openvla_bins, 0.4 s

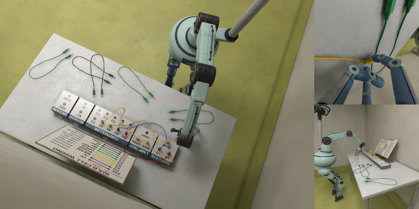R 205 138 1580, 24 -18 95, 56 -78 -29, 33, tips 0 28 103, 20 12 147, -20 11 146. Base. Camera 1531, 11 -30 -95

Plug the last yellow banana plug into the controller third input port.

127 129 132 128 128 128 55 128 128 128 125 127 128 130 126 128 128 128 128
